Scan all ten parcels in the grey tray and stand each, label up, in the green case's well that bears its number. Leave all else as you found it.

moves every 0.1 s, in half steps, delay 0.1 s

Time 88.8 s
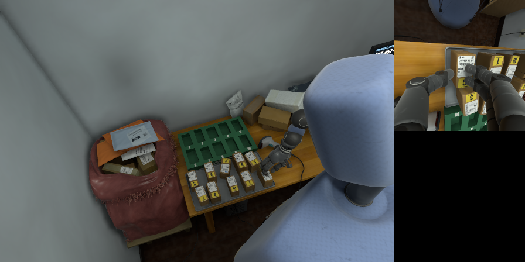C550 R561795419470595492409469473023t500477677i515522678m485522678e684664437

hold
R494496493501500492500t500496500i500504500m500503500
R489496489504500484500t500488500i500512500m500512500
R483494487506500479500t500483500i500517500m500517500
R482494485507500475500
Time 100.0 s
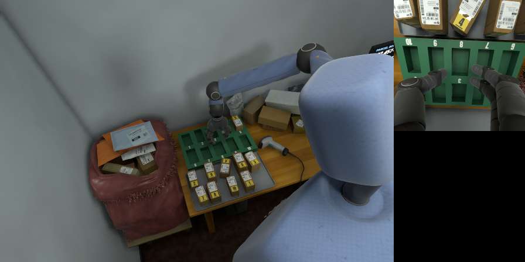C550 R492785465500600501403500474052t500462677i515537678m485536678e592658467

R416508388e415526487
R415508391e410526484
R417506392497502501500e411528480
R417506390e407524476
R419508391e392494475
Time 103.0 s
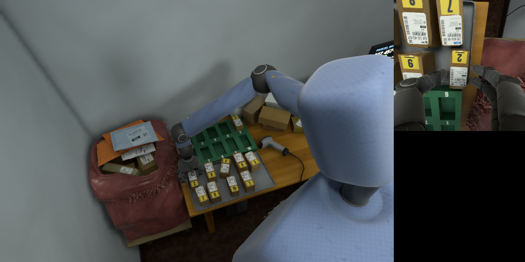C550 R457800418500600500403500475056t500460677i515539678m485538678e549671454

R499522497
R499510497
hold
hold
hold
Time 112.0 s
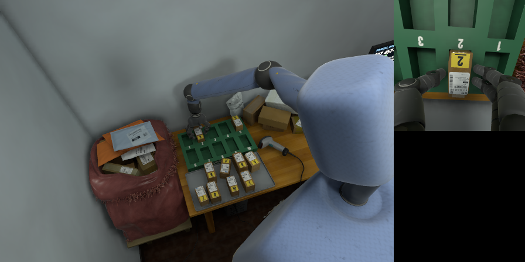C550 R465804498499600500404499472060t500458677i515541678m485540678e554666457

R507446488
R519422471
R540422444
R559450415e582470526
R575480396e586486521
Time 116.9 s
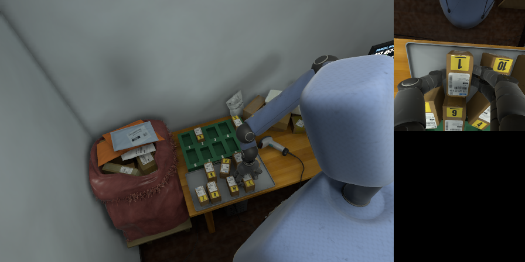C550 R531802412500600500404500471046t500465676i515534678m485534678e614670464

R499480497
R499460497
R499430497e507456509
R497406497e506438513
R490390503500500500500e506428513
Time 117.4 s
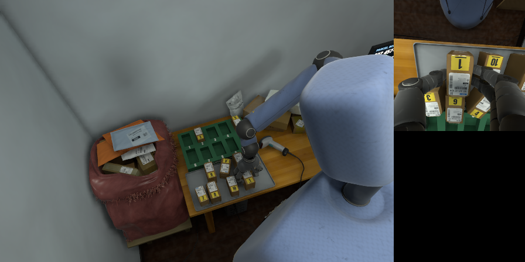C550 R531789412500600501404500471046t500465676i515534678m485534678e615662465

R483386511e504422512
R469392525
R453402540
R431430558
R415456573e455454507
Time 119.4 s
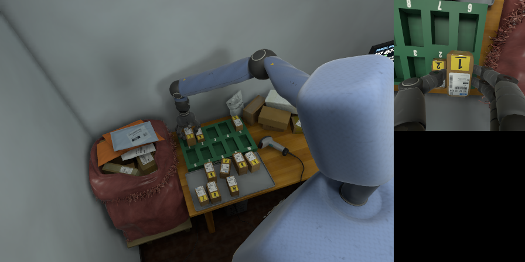C550 R448787488501600499404500471046t500465676i515534678m485534678e542653454

R478524518
R496516505
R500510500
hold
R499502497
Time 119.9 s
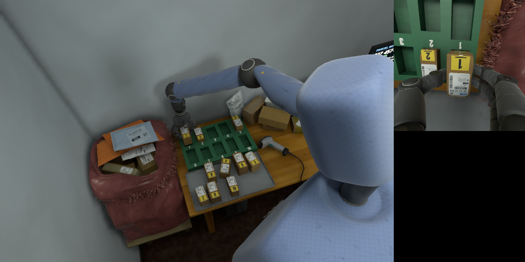C550 R445791491500600500404500471046t500465676i515534678m485534678e537657451

hold
hold
hold
hold
hold
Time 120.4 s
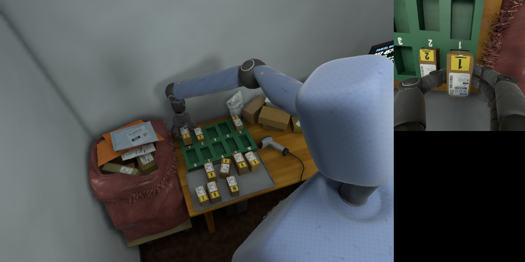C550 R445792491500600500404500471046t500465676i515534678m485534678e537658451

hold
R501496498
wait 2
R501496496
hold
R501498496
R501502496
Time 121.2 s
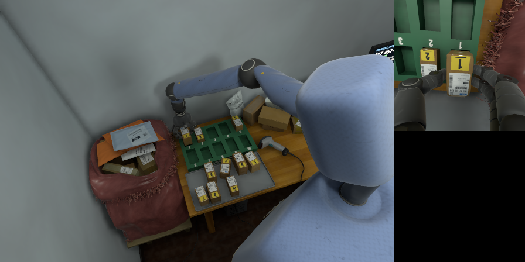C550 R445792491500600500404500471046t500465676i515534678m485534678e537658452

R501504496
R500506496
R499506497
R501508498
R501506498
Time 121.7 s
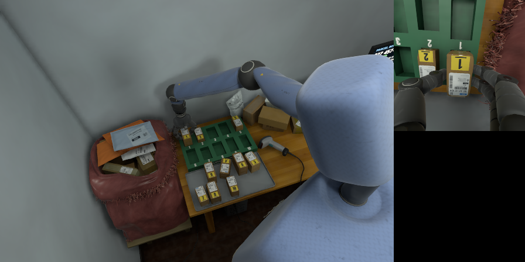C550 R445794491500600500404500471046t500465676i515534678m485534678e536660451

R500506496
R500506496
R501508496
R501508496
R500508496
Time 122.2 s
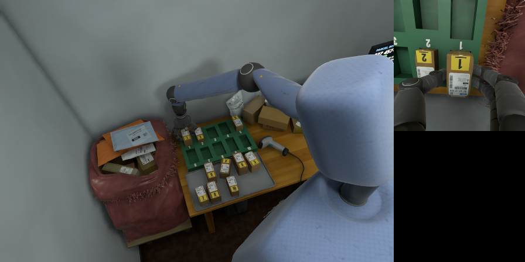C550 R445797491500600500404500471046t500465676i515534678m485534678e536662450

R500508496
R499508497
R499506497
R499506497
R501506496
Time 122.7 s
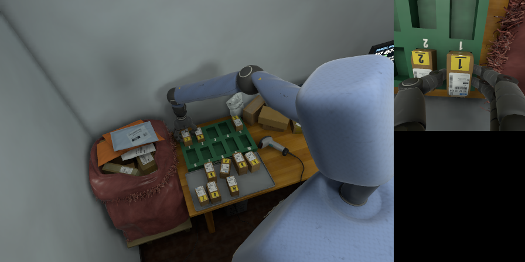C550 R445800491500600500404500471046t500465676i515534678m485534678e535664449

R501508496
R501504498
hold
R501496496
R500496496
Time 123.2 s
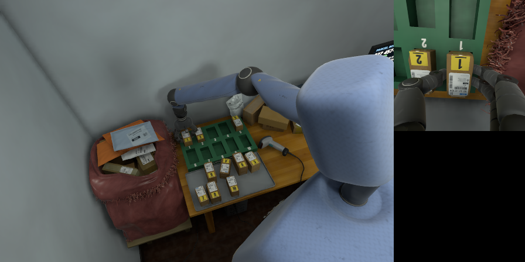C550 R445801491500600500404500471046t500465676i515534678m485534678e535665449

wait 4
Rt500512497i500490498m500490498
Rt500504499i500497499m500497499
Rt500499500i500501500m500501500
Rt500498500i500502500m500502500
Rt500497500i500503500m500503500
R501498498t500497500i500503500m500503500
hold
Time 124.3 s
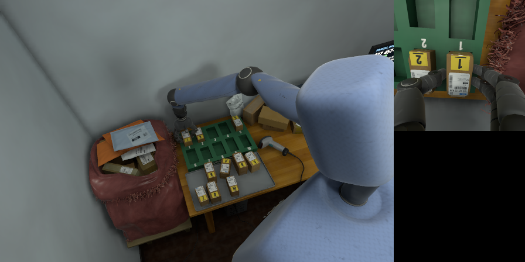C550 R445801491500600500404500471053t500461676i515537678m485537678e534665449

Ri500502500
R501492496m500501500
R501478496
R503458493
R513432477500502500500
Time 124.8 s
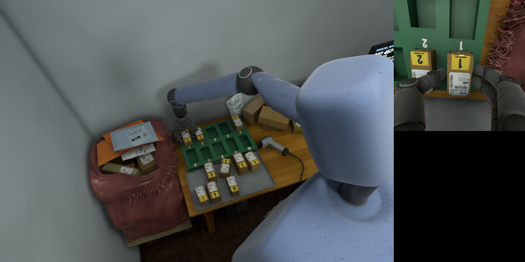C550 R445799491500600500404500471056t500460676i515539678m485538678e536662450

R531422458
R554442429e576460541
R570474404498502499500e587480537
R579496391e589498531
R581504387e583508524
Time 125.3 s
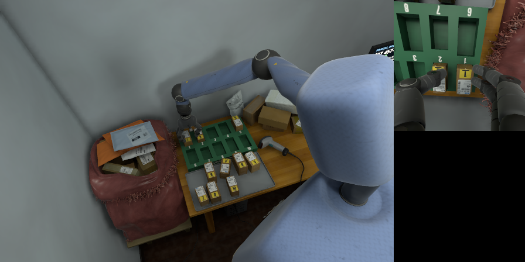C550 R458786475499600501404500473056t500460676i515539678m485539678e558653461

R580508389496502499500e572512518
R581510387496504499500e567514514
R582508390e560512512
R582508388499502497500
R582508388499502497500
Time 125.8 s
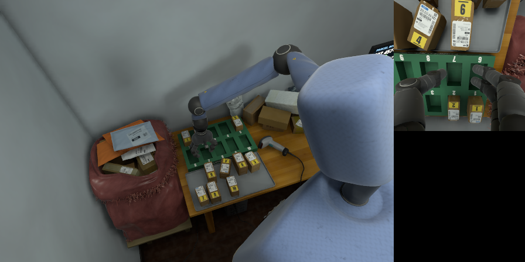C550 R479788446499600501403499475056t500460676i515539678m485539678e577655465

R580510389e547520505
R580510389498502499500e540518502
R580508389498502499500
R575506396
R566506409497502497500
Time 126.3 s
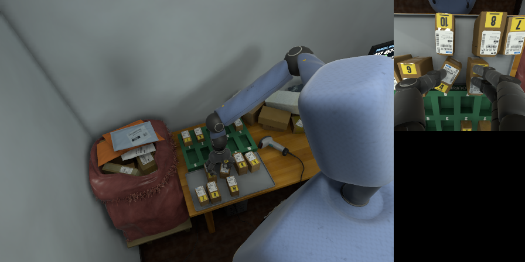C550 R500791418499600501403499477056t500460676i515539678m485539678e587660466

R547504436e513514499
R527502463
R511500481
R505500487
R503498493500502500500
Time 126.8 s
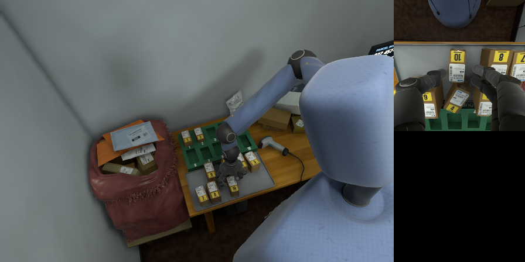C550 R509792406500600500403500477056t500460676i515539678m485539678e589663465

R502498494
R501498496500500500500
hold
hold
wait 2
R497498497
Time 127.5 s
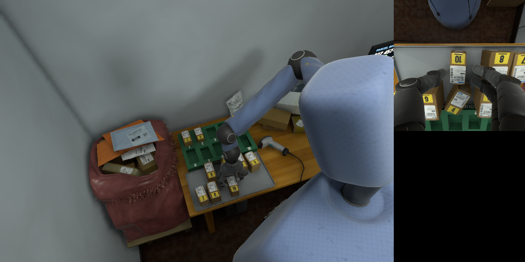C550 R510792406500600500402500478056t500460676i515539678m485539678e589663465

hold
hold
Rt500501500i500499500
R500504500
R502512501502498501500
R504524501
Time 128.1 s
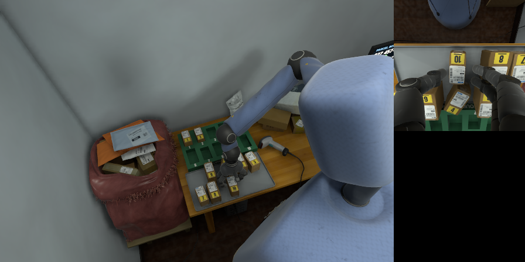C550 R510793406500600500403500478055t500460676i515538678m485539678e589664465

R504532500
R503538499
R499538497e502524494
R499532497e501518496
R498520499
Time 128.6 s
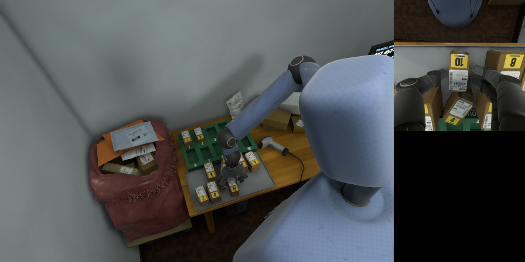C550 R510802406500600500403500477055t500461676i515538678m485539678e589670464

R499508497
hold
hold
hold
Rt500505500i500495500m500495500
hold
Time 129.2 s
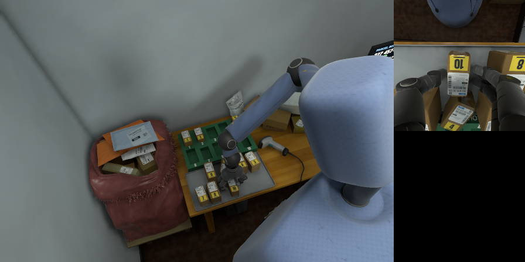C550 R510804406500600500403500477055t500461676i515538678m485538678e589671464

Rt500505500i500495500
Rt500499500i500495500m500496500
Rt500499500i500495500m500496500
Ri500495500m500496500
Ri500495500m500496500
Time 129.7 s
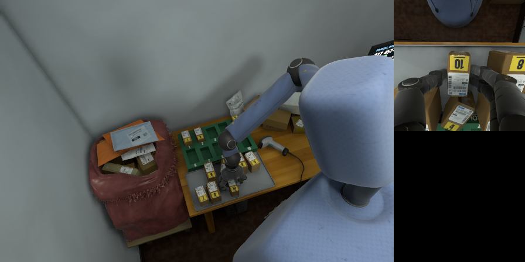C550 R510804406500600500403500477044t500463677i515530678m485531678e589671464

Ri500499500m500496500
Rm500496500
Rt500503499i500497499m500499500
Rt500510498i500491498m500494499
Rt500517496i500486496m500489497
Rt500518495i500485496m500487496
Rt500518495i500485496m500487496
R501488498
R501470498m500487496
R499442497
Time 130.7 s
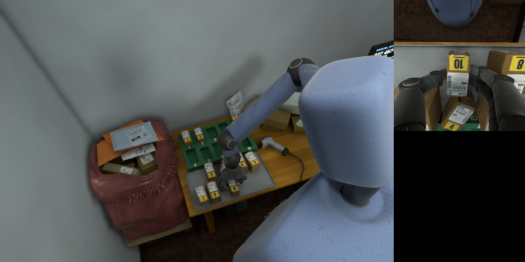C550 R510803406500600500403500477039t500466676i515527678m485528678e590669464

R498412499e506442513
R502392507e511424515
R504386517e524418515
R512394541e546422513
R525410571499498497500e573428510
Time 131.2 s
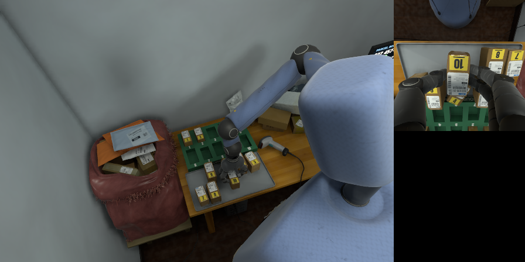C550 R511779409499600501403499477039t500466676i515527678m485528678e595651468

R535442596e592448505
R540474615500498500500e595466497
R543506620500498500500e592486494
R543524625501498498500e579496493
R543534620501498498500e569508492
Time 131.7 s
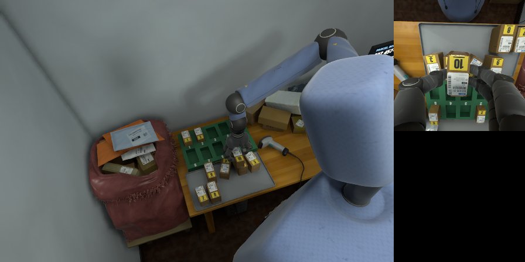C550 R521771437500600500403499475039t500465676i515527678m485528678e617643467

R543534620502496501500e559510490
R543532620e553510490
R546534624e540512491
R541542613503498499500e526512495
R535552594
